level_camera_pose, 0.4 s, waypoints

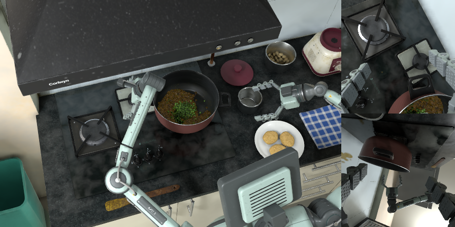R 347 1393 890, -87 50 5, -2 7 -100, 116. L -137 1402 898, -43 87 23, 2 -24 97, 116. Camera 1573, 2 86 52, 100 -2 0
R587848473413550505498507400116 L466851474457587523502476597116

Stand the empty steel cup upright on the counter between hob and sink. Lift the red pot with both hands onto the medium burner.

done
